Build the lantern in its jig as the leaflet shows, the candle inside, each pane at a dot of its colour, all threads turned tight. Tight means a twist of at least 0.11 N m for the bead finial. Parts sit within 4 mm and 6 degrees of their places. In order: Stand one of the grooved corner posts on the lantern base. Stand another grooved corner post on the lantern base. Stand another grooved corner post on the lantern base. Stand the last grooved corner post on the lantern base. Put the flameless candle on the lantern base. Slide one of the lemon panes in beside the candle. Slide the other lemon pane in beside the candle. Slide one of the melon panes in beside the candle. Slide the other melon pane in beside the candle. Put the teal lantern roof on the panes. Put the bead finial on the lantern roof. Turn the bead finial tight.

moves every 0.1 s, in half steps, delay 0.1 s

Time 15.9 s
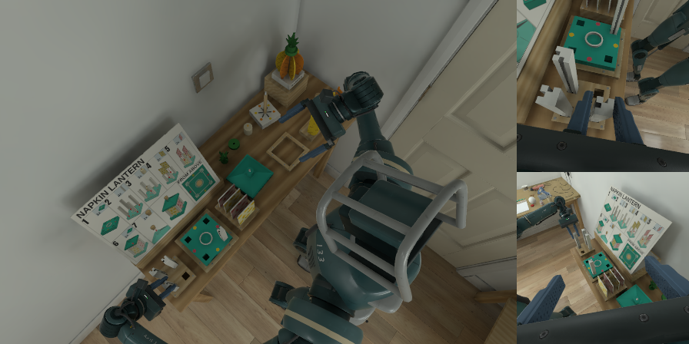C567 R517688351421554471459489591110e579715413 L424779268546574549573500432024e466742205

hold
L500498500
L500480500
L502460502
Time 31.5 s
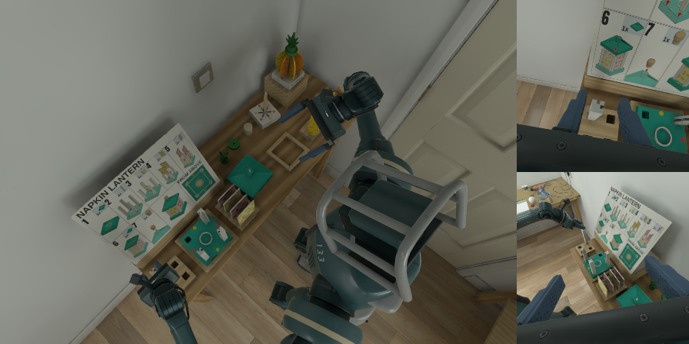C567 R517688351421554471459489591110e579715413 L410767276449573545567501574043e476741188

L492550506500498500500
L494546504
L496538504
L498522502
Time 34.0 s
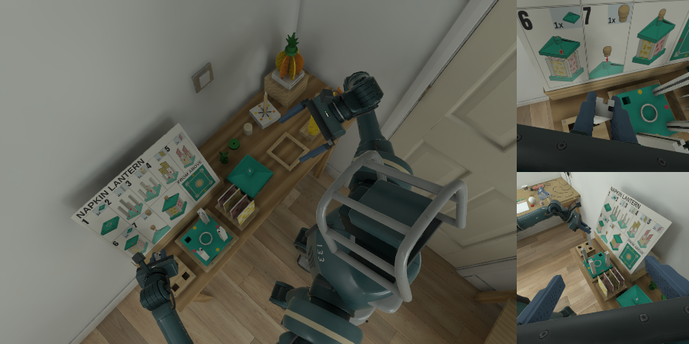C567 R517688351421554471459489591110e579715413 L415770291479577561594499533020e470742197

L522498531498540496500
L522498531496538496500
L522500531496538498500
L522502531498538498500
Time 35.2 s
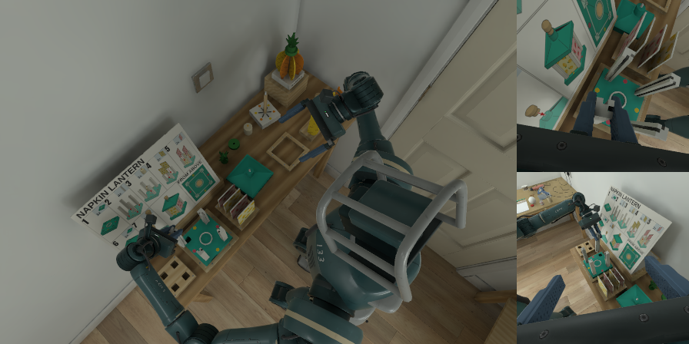C567 R517688351421554471459489591110e579715413 L429769310536579549586492450020e459739228

L513514519498526498500
L509522512498516500500
L504518504498508500500
hold
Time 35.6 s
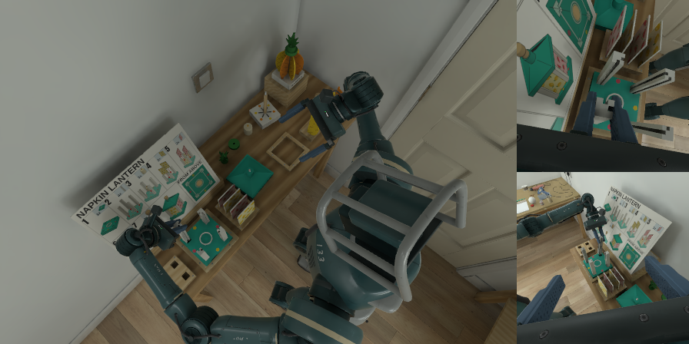C567 R517688351421554471459489591110e579715413 L432771314546579540574490434020e458737238

L500500500
hold
L500502500
L500508498502500500500
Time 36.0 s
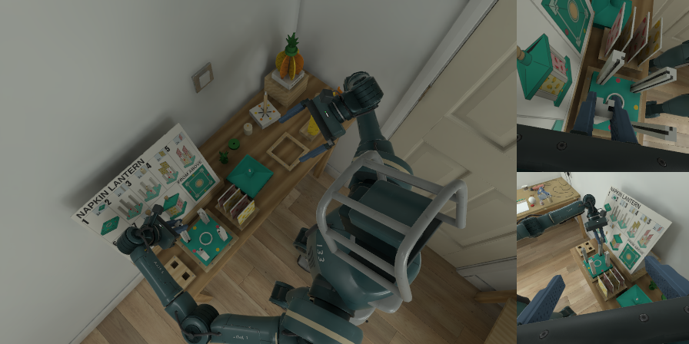C567 R517688351421554471459489591110e579715413 L432772314547579539574489433020e458737238

L502514498
L502512498
L500506500
L500502502
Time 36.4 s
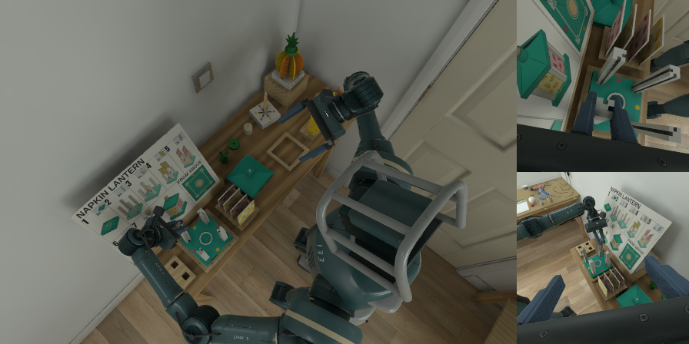C567 R517688351421554471459489591110e579715413 L432774314547579540574490433020e458739238

L500502506
L500500506
L500502504502500500500
L500502498508500500500
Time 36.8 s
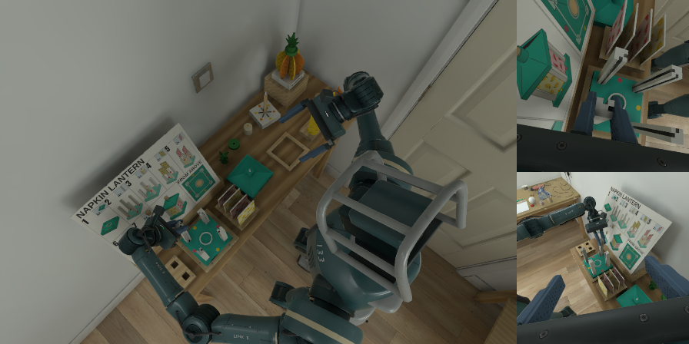C567 R517688351421554471459489591110e579715413 L432775315547579539574490433020e458738239

L501504488514500501500
L501508480518500501500
L501512478518498501500
L501512484514500501500
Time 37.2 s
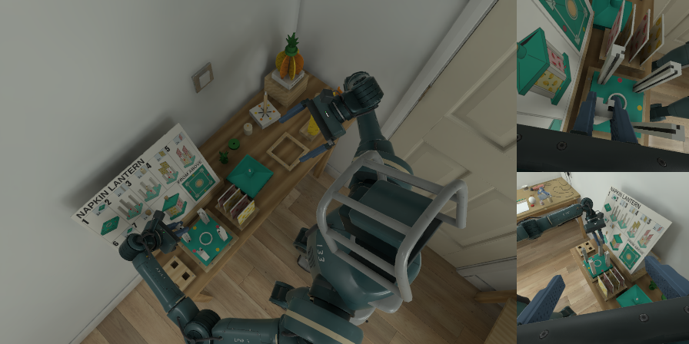C567 R517688351421554471459489591110e579715413 L432776313546576545573495432020e459741234

L500514490508500500500
L500514496
L500512500
L500506500
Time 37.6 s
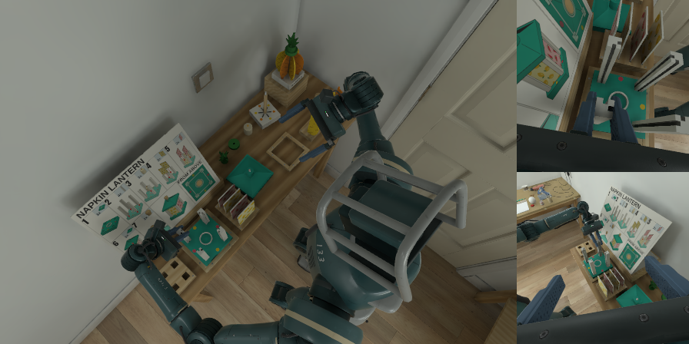C567 R517688351421554471459489591110e579715413 L432778310546573550574500432020e461744229

hold
hold
R493520514502498496460 L500500500500500500523
R486542531506496490460 L500496500
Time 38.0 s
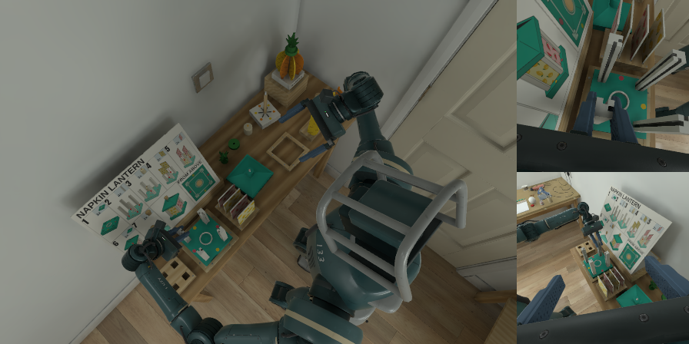C567 R517688351421554471459489591110e579715413 L432779310546573550574500432020e461744230

R480566549509494484460 L500476500
R475580559511494481460 L498452498500498500500
R473588565513492479467 L489438489500488500500
R471590569513492479500 L477436479498476500500
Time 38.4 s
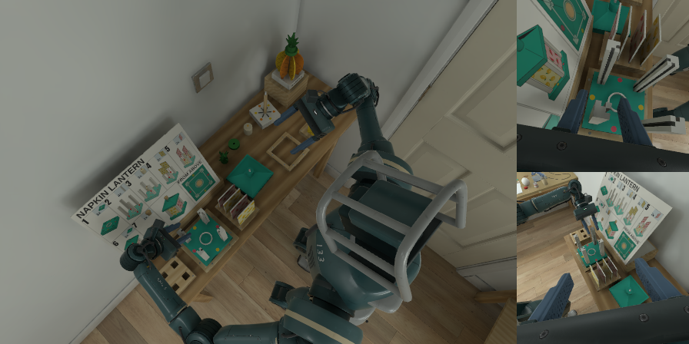C567 R513701359428563471455489588080e584724411 L432774310546573551574500433043e460743229

R471590569513492479500 L467446470498468500500
R473590569515494477500 L464458466500464500500
R473590569515494477500 L462466464500462500500
R473588569513494479500 L464468464500462500500
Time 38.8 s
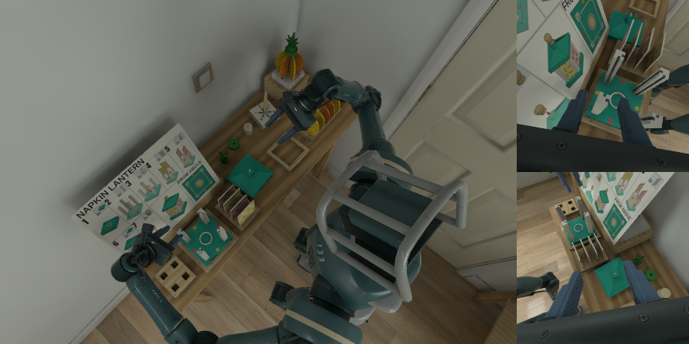C567 R507720374441576473447488584056e589731410 L426763305534574559587500450043e460739220

R471590569513492479500 L462466464500460500500
R471588569515492479500 L462466464500460500500
R471588569515492479500 L462466464500462498500
R471586569515494479500 L462470462500462500500
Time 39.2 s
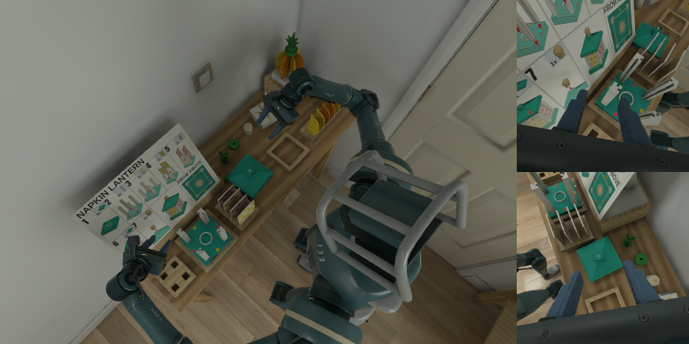C567 R502739388455587478440490580056e587734409 L419756297516574566597500476043e461737210

R471588569513494479500 L460476460500462500500
R470588571513492479500 L458482458500460500500
R470586571515492479500 L458488458500462500500e511496471
R471584569515492479500 L456494456498462500500
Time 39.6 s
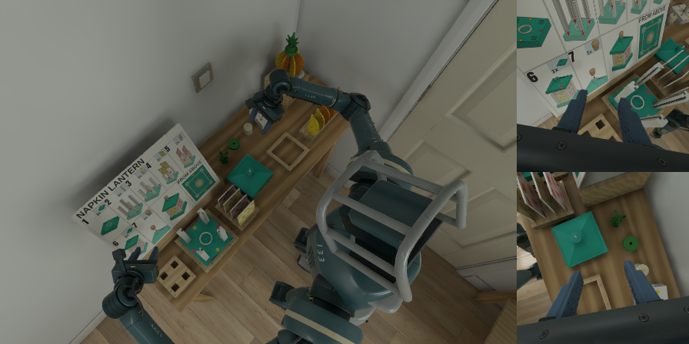C567 R496758402471594484434493575056e580737408 L410751289497574567600500504043e464734202

R469584569515492479500 L456500454498462500500
R468586571515494481500 L454500452500460500500
R469584569515494481500 L456500452500460500500
R471578565515494481500 L456500452500462500500
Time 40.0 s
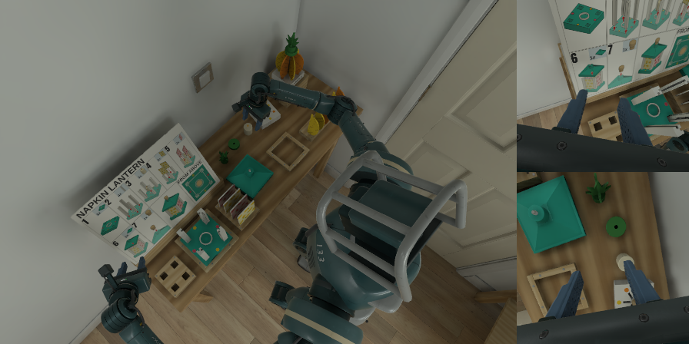C567 R491776417487599492429497570056e569740406 L401750279478574563595500532043e466733196

R475560553513494485500 L456502452500462500500
R482544539508496490500 L454500452500462500500
R489520521506498496500 L458498452500462500500
L460498454498464500500
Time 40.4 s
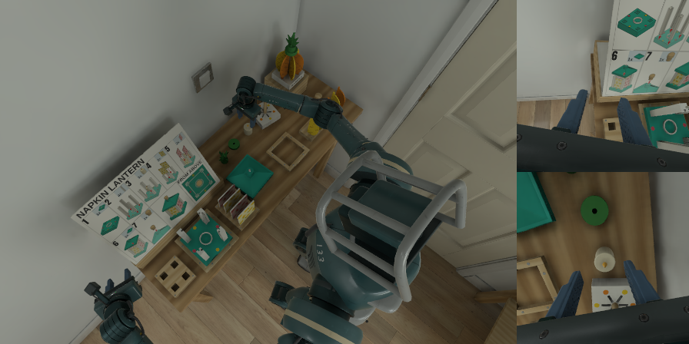C567 R487790427500600499426501567056e557740402 L392750269462574555582500557043e468732192

R496498502 L468502462498470500500
R498498500500500500500 L475500473500478500500
L487500485
hold
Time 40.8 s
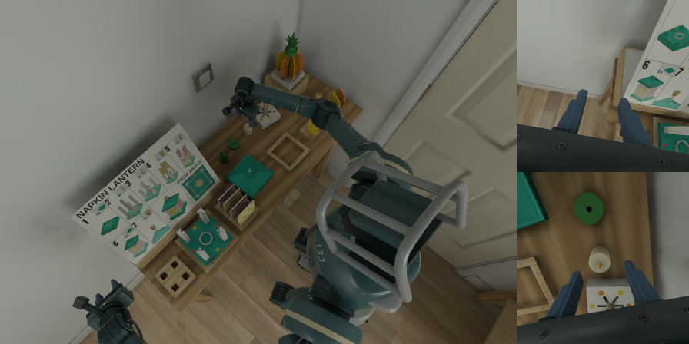C567 R486791429500600500425500567056e556739402 L385750261451575545568500573043e469731191

R500500500
hold
R500504500
R506522500
R512544501
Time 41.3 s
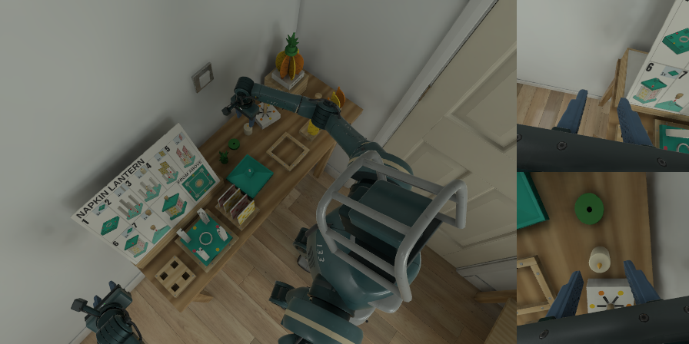C567 R486791429500600500425500567056e556739402 L384750260450574544567500574043e469731191

R512560501
R508562500
R504556500
R502546500e497520488
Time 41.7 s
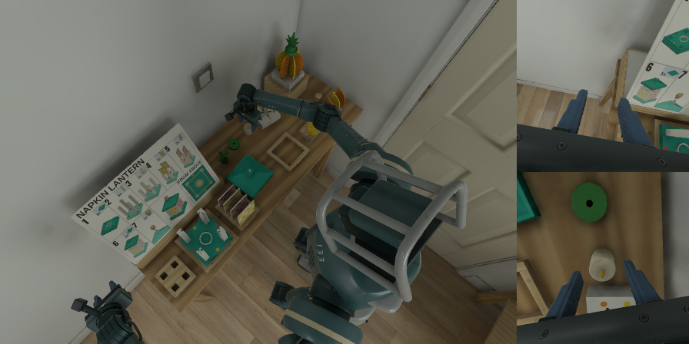C567 R488802429500600500425500567056e557743401 L384750260450574544567500574043e469731191

R500526500e497514490
hold
hold
hold
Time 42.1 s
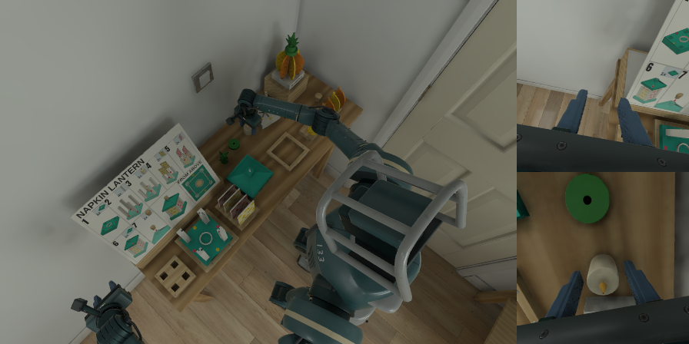C567 R488808429500600500425500566056e557746399 L384750260450574545567500574043e469731191

R500500500500500500460
R500500500500500500460
R500500500500500500460
R500500500500500500460
